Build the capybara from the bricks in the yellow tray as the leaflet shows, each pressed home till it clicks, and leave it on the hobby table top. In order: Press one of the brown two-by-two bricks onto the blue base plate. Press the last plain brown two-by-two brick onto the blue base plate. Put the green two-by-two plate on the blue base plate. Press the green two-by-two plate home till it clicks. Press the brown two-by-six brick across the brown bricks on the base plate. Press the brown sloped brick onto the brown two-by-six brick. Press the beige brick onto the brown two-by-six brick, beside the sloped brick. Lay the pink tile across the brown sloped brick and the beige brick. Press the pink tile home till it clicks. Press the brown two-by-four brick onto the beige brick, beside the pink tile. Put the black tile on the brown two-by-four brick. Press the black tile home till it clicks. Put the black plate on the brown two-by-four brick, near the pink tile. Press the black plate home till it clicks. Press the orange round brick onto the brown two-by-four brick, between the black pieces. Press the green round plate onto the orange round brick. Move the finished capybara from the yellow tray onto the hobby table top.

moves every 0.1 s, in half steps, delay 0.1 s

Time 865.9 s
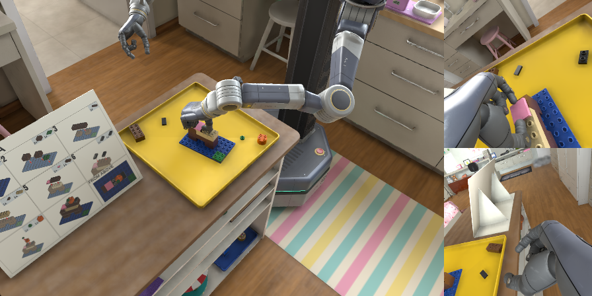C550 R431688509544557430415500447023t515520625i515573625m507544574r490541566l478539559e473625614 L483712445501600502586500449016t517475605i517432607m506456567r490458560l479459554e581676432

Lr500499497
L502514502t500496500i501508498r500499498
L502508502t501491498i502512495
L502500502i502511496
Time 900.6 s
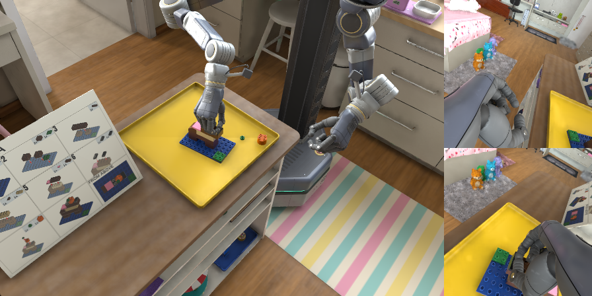C550 R499707437522596485448499415000t518540605i519551606m506544570r490540562l479539556e465663534 L561687412419558511514501599004t517467606i518439608m507457574r490459566l478460559e628715484

R504516501i503487492m500500497r500500497l501501498
R504506501i503487492m500500497r500501497l500501498
R503492506502498502500r500500498e488486516
R499476520503490504500t502509495i502492495m500500501r500500501l501500500
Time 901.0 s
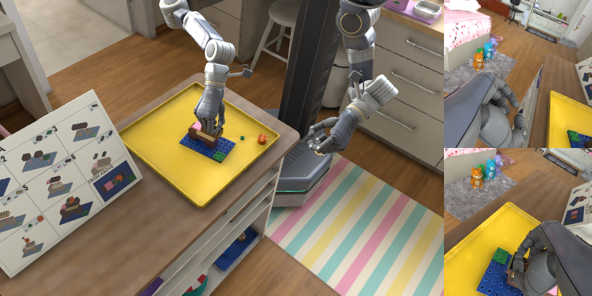C550 R499706437522597487448500415000t518541606i519550607m506544566r490541559l479541553e464662534 L560688412419558511514501599004t517467606i518439608m507457574r490459566l478460559e628715484

R496462539501482506500t500503498i500500498m500500502r500499504l501499504
R492476556503474508500t500489500i498514500m500500508l500499504
R490498566503468510500t499480501i498518501
R490512570503464510500t499480502i497521501r500500502l500500502e474498585
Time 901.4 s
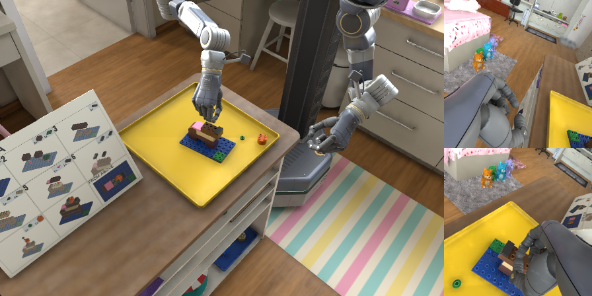C550 R497701447519598491462499408000t517536605i519558607m507544571r490540562l479540557e460659540 L560687412419558511514501599004t517467606i518439608m507457574r490459566l478460559e628715484

R491520572504464512500r500500502l500500502e477498590
R489524573504464512500t499495500r500500502e484502592
R491530572503466510500t500498499r500500502e490506593
R491532572502466510500l500499501
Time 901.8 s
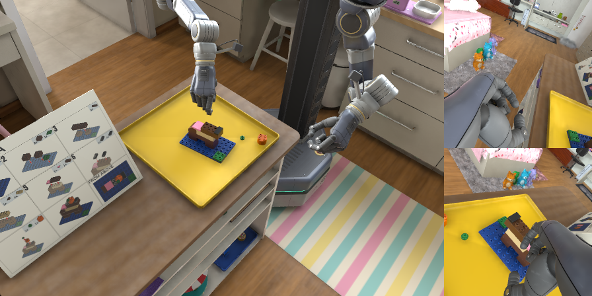C550 R493707465511599498491499400025t516519607i516575608m506544574r490540565l478540559e456659561 L560687412419558511514501599004t517467606i518439608m507457574r490459566l478460559e628715484

R491536572502464512500
R489544573500464512500
R490550570500468510500
R494552554499474508500e513508573
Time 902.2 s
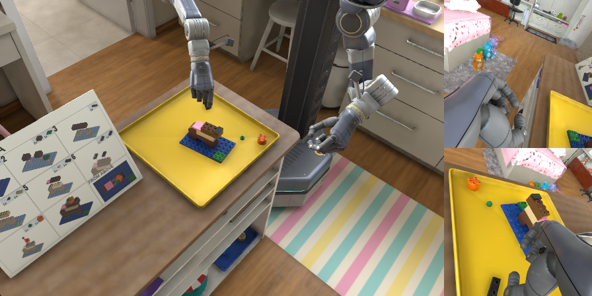C550 R490716481503600499518499402025t517519606i516575608m506544574r490540566l478539560e457662578 L560687412419558511514501599004t517467606i518439608m507457574r490459566l478460559e628715484

R497550535501482506500e512510551
R498532516501492504500e510510529
hold
hold
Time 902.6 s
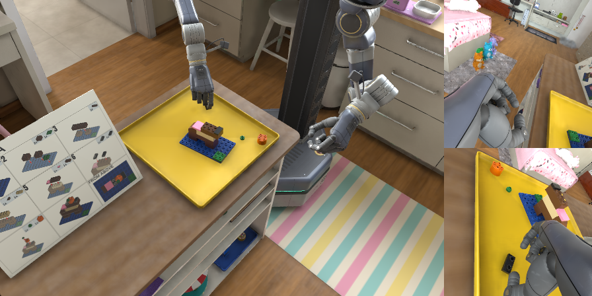C550 R489722486500600499526499403025t517519606i516575608m506544574r490540566l478539560e458664583 L560687412419558511514501599004t517467606i518439608m507457574r490459566l478460559e628715484

R504502499
R504504499
R504520499502498500500
R506536499
R506536499502500500500
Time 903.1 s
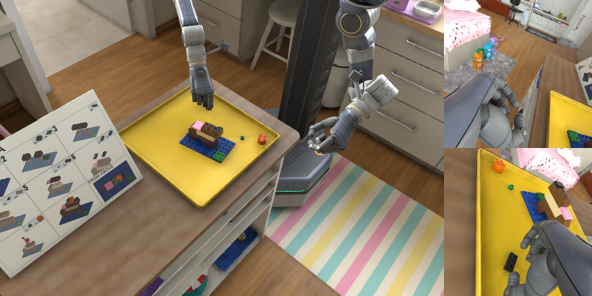C550 R489725486500600500527500404025t517519606i516575608m506544574r490540566l478539560e458664583 L560687412419558511514501599004t517467606i518439608m507457574r490459566l478460559e628715484

R504524499
R504512499
hold
hold
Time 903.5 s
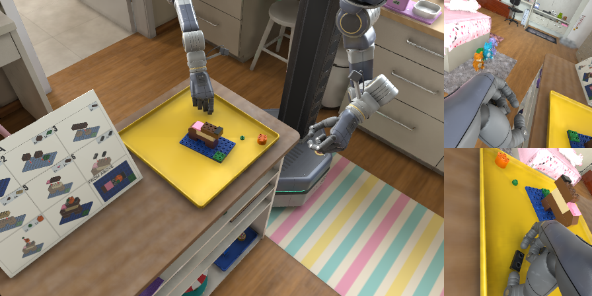C550 R489729486501600500526500403025t517519606i516574607m506544574r490540566l478539560e459668582 L560687412419558511514501599004t517467606i518439608m507457574r490459566l478460559e628715484

R504504501t500503500i500497501
Rt500504500i500496501
Ri500496501
Ri500496500
Rt500501500i500496500
Rt501503501i501496501
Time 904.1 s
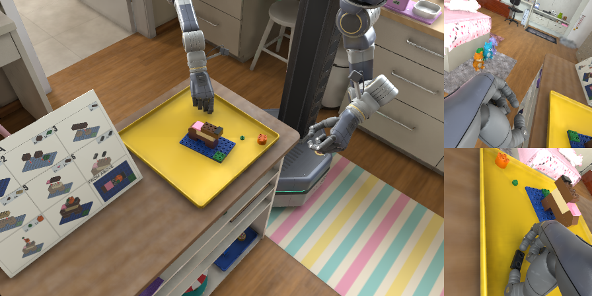C550 R489729486501600500526500403019t516523606i517570607m506544574r490540566l478539560e459668582 L560688412419558511514501599004t517467606i518439608m507457574r490459566l478460559e628715484

Ri501496501
Rt500499500i500500501
Rt500502499i500498499m500500499r500501499l501500499
Rt500504498i500497498m500500497r500500497l501500497
hold
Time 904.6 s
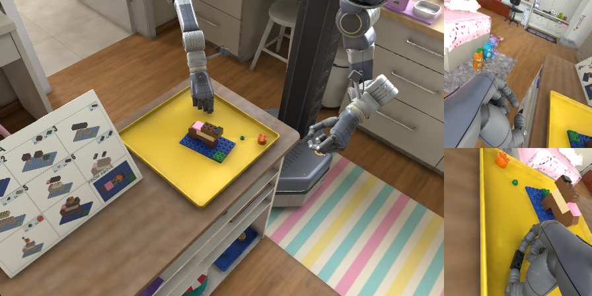C550 R489729486501600500526500403016t517524606i517567607m506544573r490540565l479539559e459668582 L560687412419558511514501599004t517467606i518439608m507457574r490459566l478460559e628715484

R502500502t500504499i500495499m500500497r500500497l501500497
R502496500i501495499m500500497r500500497l501501497
R504490499m500500497r500500497
R506484497m500500497r500500497l500500498
